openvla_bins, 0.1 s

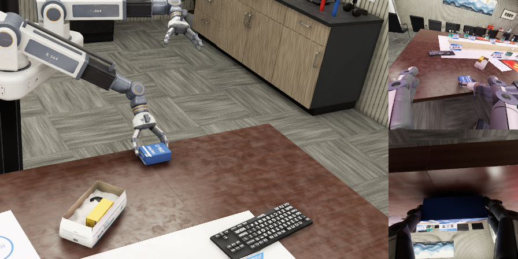R -169 77 2041, 28 94 -18, 86 -16 48, 103, tips 0 -60 146, 12 60 147, -12 60 147. L -45 -354 2145, 18 77 -61, -93 -7 -36, 126, tips 0 75 145, 12 -74 147, -12 -74 147. Camera 1119, 12 -86 -49

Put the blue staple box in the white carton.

129 114 117 130 131 130 179 128 128 128 128 128 128 128 128 128 128 128 128 128 128 128 255 128 128 128 128 128 128 128 128 128
